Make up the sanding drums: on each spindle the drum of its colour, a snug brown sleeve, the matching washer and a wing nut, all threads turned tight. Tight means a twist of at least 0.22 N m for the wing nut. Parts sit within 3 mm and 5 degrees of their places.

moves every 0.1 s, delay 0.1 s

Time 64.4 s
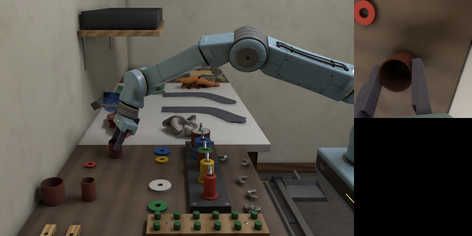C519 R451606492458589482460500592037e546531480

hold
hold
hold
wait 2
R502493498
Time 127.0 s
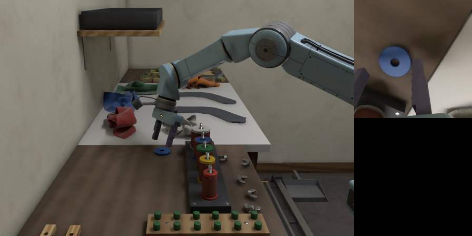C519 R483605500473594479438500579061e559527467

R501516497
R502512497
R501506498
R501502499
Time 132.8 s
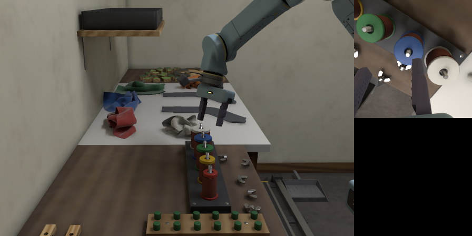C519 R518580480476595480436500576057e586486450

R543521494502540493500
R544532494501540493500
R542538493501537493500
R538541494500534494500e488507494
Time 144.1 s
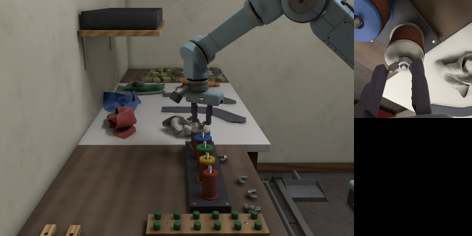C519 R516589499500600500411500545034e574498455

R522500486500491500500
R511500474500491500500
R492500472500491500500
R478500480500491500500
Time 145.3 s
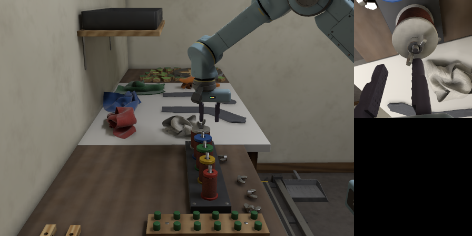C519 R521589500500600500400500506034e578496459

R490500473500491500500
R477500483500491500500
R473501504500490500500
R478501519500490500500
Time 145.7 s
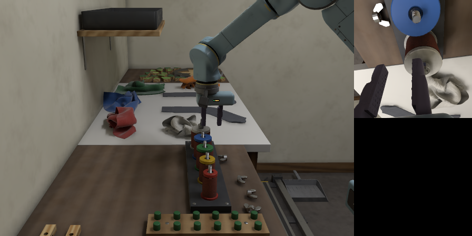C519 R517589490500600500401500490034e577496456

R495501530500491500500
R511500528500491500500
R523500513500491500500
R528500496500491500500
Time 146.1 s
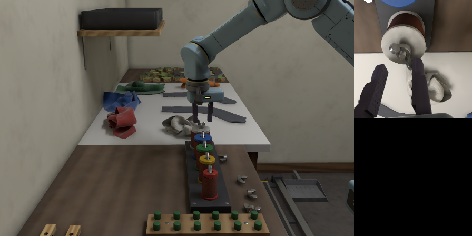C519 R515589500500600500403500477034e576499461

R520500480500491500500
R506500471500490500500
R488501475500490500500
R476500488500491500500
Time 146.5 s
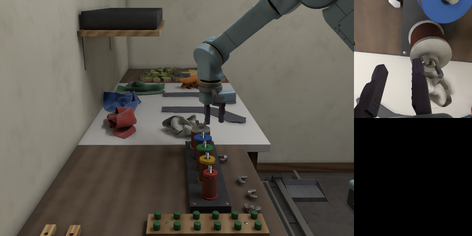C519 R523589492500600500408500461034e581493458

R477501501500491500500
R485500509500491500500
R494500510500494500500
hold
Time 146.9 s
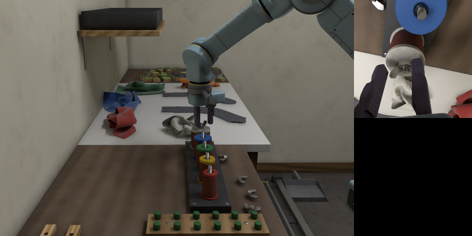C519 R515590493500600500414500450034e577497460

hold
hold
R500500501500510500487
R500500503500519500500
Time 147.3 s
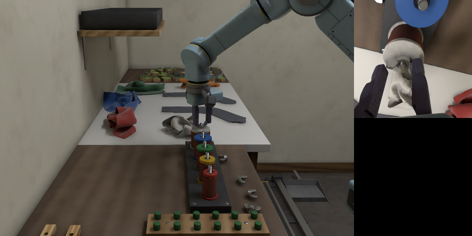C519 R515590494500600500414500449034e577497460

R501500504500525500500
R499499503500527500500
R499500501500524500500
R499500501500520500500
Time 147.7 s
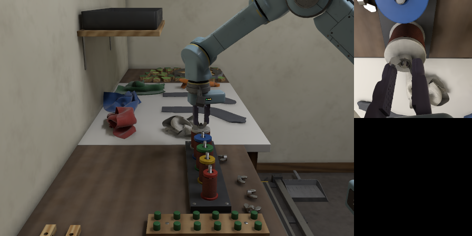C519 R515590495500600500401500486022e575498457

R500500501500517500497
R500500501500516500500
R500500500500514500500
R500500500500511500500
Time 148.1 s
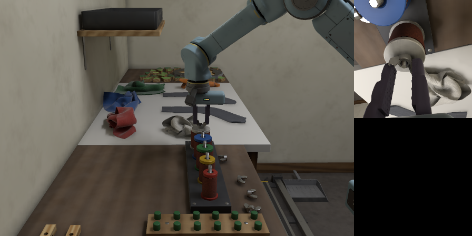C519 R515590496500600500401500510023e574498456

hold
hold
R500500499500497500510
R499499499500493500506
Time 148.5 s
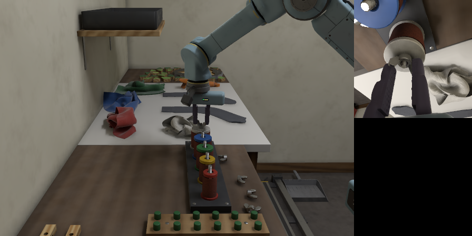C519 R515590496500600500401500515023e574498456

R499497499500494500500
R499492500499499500500
R501480499499506500500
R505470496498512501500
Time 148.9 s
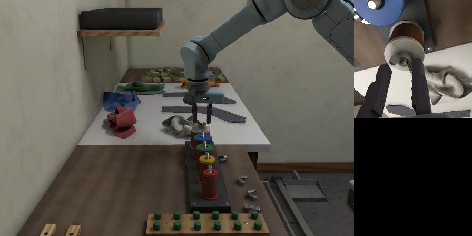C519 R514587496500600499401500510029e575497455

R512472492496522502500e517482494
R517483490494533502519
R520500487493539503500
R521516485493542504500
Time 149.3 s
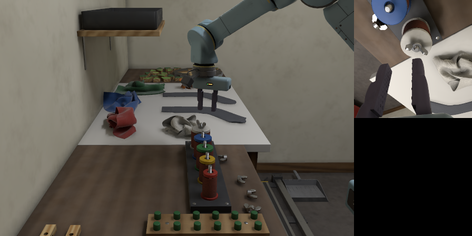C519 R520577492496600494412499548033e582489451

R522528487494543506500
R521535487495543507500
R520540488496540506500
R518542490497536506500
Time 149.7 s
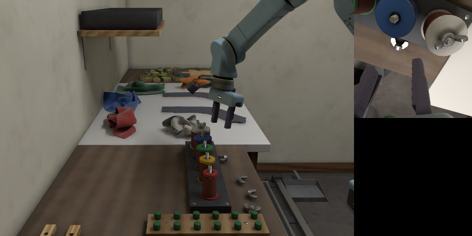C519 R528588487484598492452499588048e584487448

R513533494499526505500
R508522497500515503500
R503511498500507501500
R501503500
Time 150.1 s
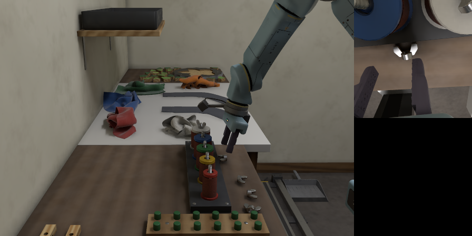C519 R534603484474597498492500600048e583489450

hold
R500500500
R500500499
R500503495
R500506492
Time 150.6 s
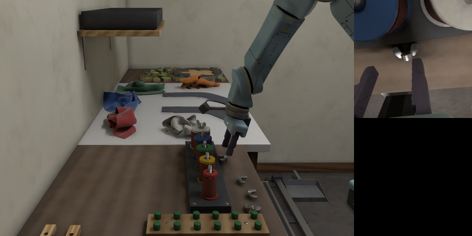C519 R534604483474597498493500600048e582489449

R501509491
R501511491
R500510495
R500507498
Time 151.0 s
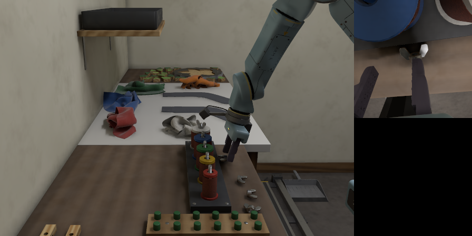C519 R535608480474597498492500600048e581490450

hold
R502503500
R503504500499499500500
R505504500
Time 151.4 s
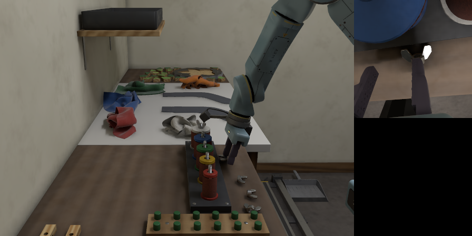C519 R535608480474597498492500600048e582490451

R506505500
R508506500
R509506500
R508506500
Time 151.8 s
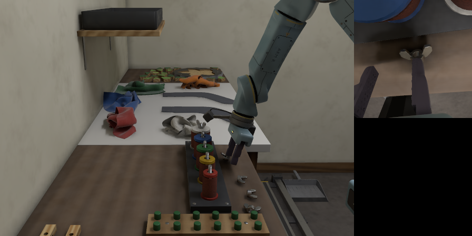C519 R538609480474596498492500600048e584489453

R508505500
R509501501
R506497501
R502495501
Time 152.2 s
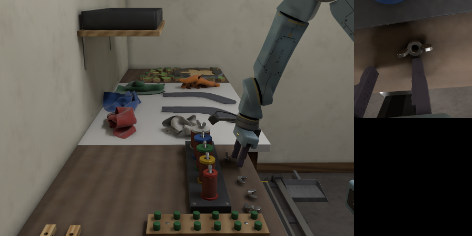C519 R542610480474597497492500600048e585489455

R498492503500500501500
R494490506500500502500
R490491512500501504500
R487493515500501506500e507501514
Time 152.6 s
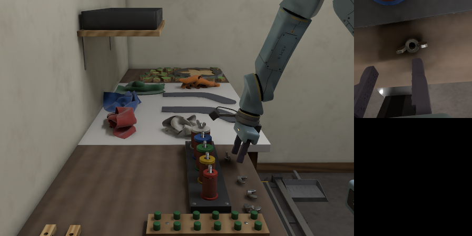C519 R540606482472596497492500600048e587487455

R488495513500500505500e506502514
R491496509500500503500
hold
R499500502
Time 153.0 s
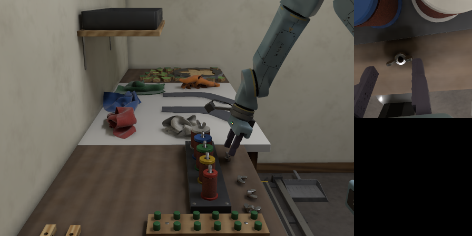C519 R536605487466594497492500600048e588488459

hold
hold
R499503500500498500500
R498507499500496500500
R498511498500496500500
